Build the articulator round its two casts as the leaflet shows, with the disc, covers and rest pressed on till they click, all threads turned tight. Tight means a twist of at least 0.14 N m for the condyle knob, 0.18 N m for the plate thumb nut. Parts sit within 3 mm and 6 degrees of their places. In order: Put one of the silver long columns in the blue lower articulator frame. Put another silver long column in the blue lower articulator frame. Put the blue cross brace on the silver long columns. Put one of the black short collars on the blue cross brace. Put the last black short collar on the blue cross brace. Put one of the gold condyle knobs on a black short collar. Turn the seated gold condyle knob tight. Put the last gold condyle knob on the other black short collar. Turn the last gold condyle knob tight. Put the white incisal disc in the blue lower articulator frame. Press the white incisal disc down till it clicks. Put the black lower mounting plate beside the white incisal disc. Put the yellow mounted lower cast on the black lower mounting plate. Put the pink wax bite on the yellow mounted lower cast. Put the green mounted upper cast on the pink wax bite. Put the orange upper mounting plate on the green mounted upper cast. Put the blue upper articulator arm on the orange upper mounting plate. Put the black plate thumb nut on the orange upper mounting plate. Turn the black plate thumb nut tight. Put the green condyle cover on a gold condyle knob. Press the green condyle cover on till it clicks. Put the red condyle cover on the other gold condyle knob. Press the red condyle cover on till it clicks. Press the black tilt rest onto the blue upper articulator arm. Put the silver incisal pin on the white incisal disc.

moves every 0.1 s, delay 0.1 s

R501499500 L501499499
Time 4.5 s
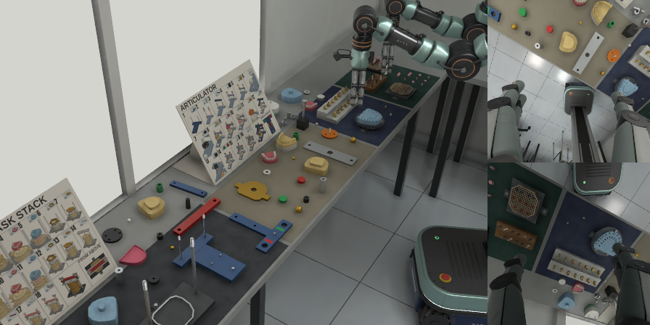C536 R640754756500600500487500401126t500425646i512574647m488574647e716717746 L589726650500600500514500599126t500575645i512426647m488426647e664693635

R501502499 L501502499
R501509499e498509499 L501509500e499508500
R501517499e499518500 L502518500e499517500
R501522500e499522500 L502522500e499522500
R501521500e499521500 L501521499e499520500
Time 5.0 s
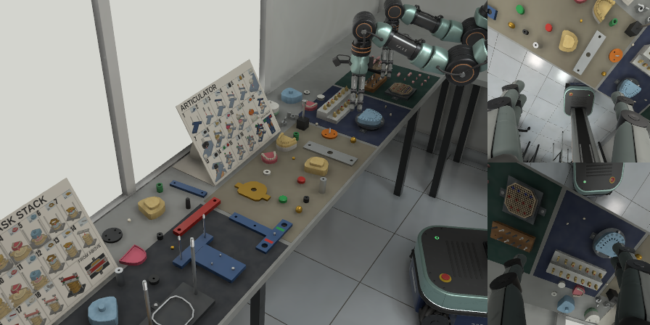C536 R640761756500600500486500401126t500425646i512574647m488574647e716723746 L590733650500600500514500599126t500575645i512426647m488426647e664699635

R501518500e498520500 L501517499e498519500
R501510499e498514500 L501510499e498513500
hold
hold
hold
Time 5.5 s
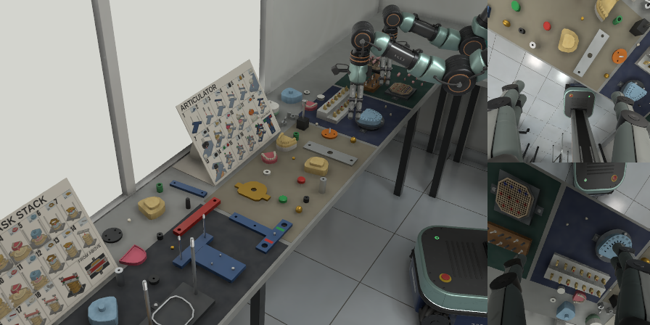C536 R639766756500600500486500401126t500425646i512574647m488574647e716729746 L589738650500600500514500599126t500575645i512426647m488426647e664705635

hold
R501500500500500501500 L502500498t500499500i500501500m500501500
R499501500501500504500 L504505489500498500500t500491500i500509500m500509500
R497502500502500507500 L508511477500496500500t500488500i500512500m500512500
R495503500503499512500 L511517464500494500500t500489500i500511500m500511500
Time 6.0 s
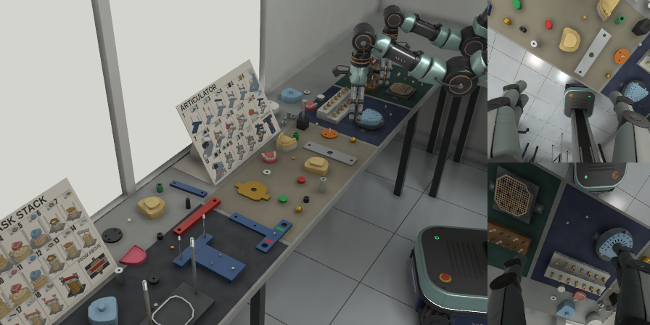C536 R639767756495600501486501401126t500425646i512574647m488574647e718729745 L591741645500600500511500599116t500567646i512434647m488434647e665707632

R494502500503499516500 L513520458500493500500t500492500i500511500m500511500
R494500500504499518500 L514522455500492500500t500493500i500511500m500511500
R494497500504499518500 L514522455500492500500t500494500i500511500m500511500
R495494500504498517500 L513521456500492500500t500494500i500511500m500511500
R495491500503498518500 L513522455500492500500t500494500i500511500m500511500
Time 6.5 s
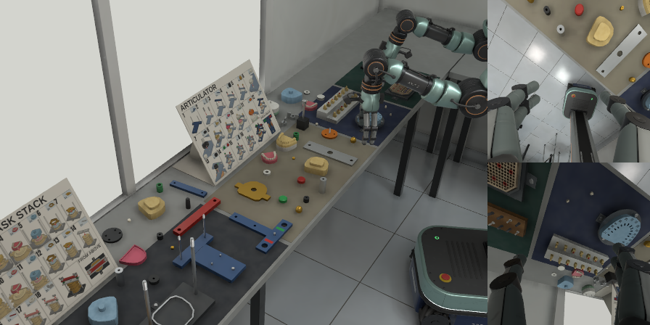C536 R634766756465593508488504401126t500425646i512574647m488574647e731732744 L597752622500600500497500600088t500556646i512451647m488451647e673716614

R496488499503498518500 L513523455500492500500t500493500i500511500m500511500
R497485498503498518500 L513522457500493500500t500492500i500511500m500511500
R498482497504498518500 L513521457500493500500t500491500i500512500m500512500
R500479497504498518500 L513520459500493500500t500491500i500512500m500512500
R501476496503498518500 L511516467500494500500t500491500i500512500m500512500
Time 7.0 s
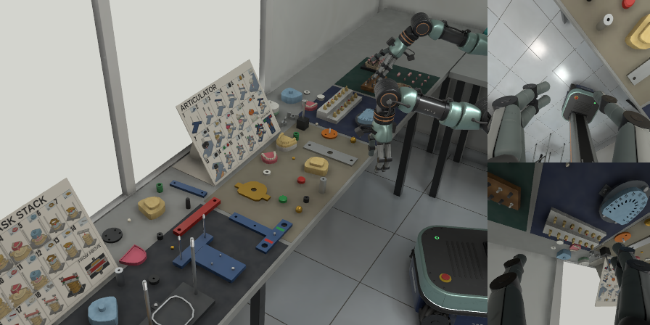C536 R632758755436576511490507401126t500425646i512574647m488574647e746732742 L603764599501600500483500599059t500544646i512467647m488467647e681719594

R502474496503498518500 L508511478500496501500t500490500i500506500m500506500
R504472496503498517500 L504505489t500489500i500506500m500506500
R505470495503497517500 L502501497499499500500t500488500
R507467494503497518500 Lt500496499i500504499m500504499
R508465493502497518500 L500498501500500500500t500484495i500514496m500514496
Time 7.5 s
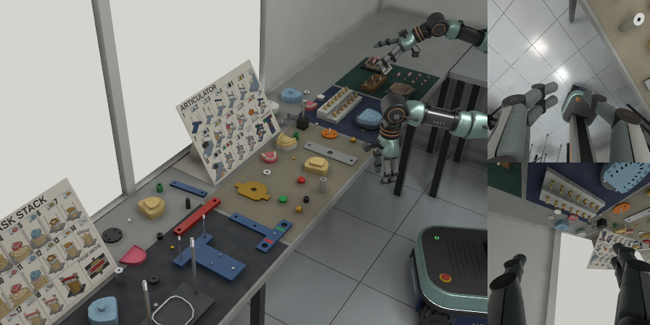C536 R633742752415552512492510401126t500425646i512574647m488574647e760729741 L605768593500600500479500598035t500529646i512477647m488477647e684719590

R510462492502497518500 Lt500496499i500503499m500503499
R512462492503497518500 L501499500t500486496i500509497m500509497
R511468493502498515500 Lt500502502i500494502m500494502
R508477495501499510500
R505487498501499505500 Li500493502m500493502
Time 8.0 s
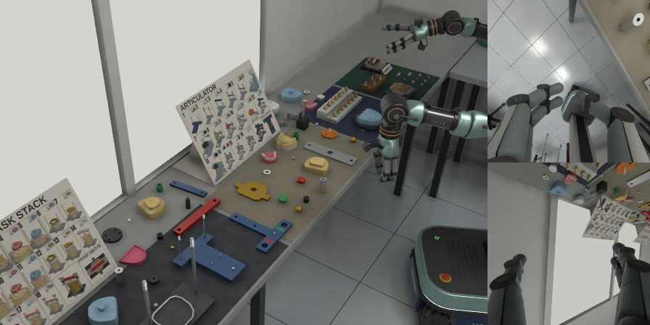C536 R637724748404526510493512401126t500425646i512574647m488574647e771725740 L605768593500600500479500598024t500521645i512481646m488481646e684719590

hold
R501500501500500501500
R501500500
hold
R501499500
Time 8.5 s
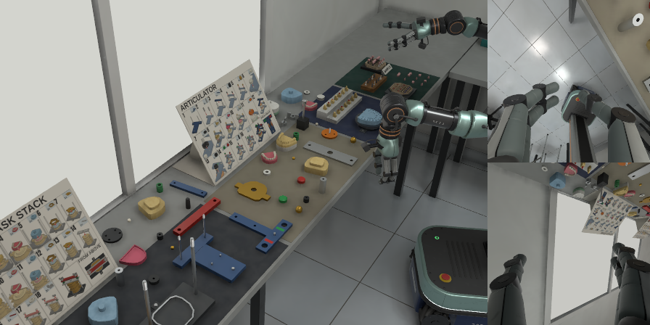C536 R637723748403524509493512401126t500425646i512574647m488574647e772725739 L605768593500600500479500598029t500523645i512477647m488477647e684719590

hold
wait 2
R502499501 L502498500
R502499501
hold
hold
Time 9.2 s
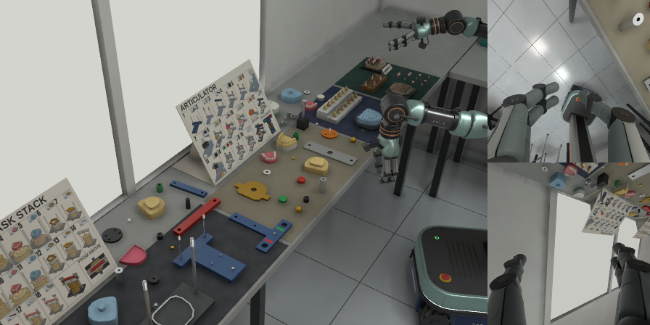C536 R638723748403524509493512401126t500425646i512574647m488574647e772724740 L605767593500600500479500598029t500523645i512477647m488477647e684719590

B500501499
B501505497
B502510494
B504516491
B505522488
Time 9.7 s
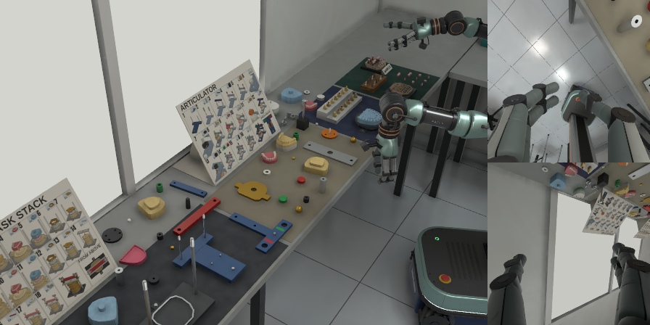C536 R638723747404524511492512401126t500425646i512574647m488574647e772725736 L603767592500600500481500598029t500523645i512477647m488477647e681719587

B506528485
B507533482
B508537479
B509541477
L501499500 B510546474
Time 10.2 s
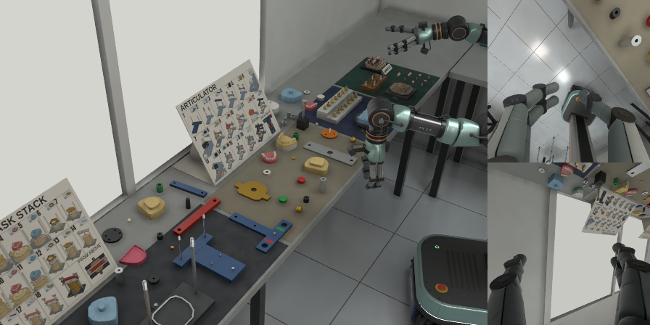C536 R636723737405524518485512402126t500425646i512574647m488574647e770725717 L591767585500600500487500599029t500523645i512477647m488477647e669719575

B512551472
B513554470
B514558468
B514561465
B515565463
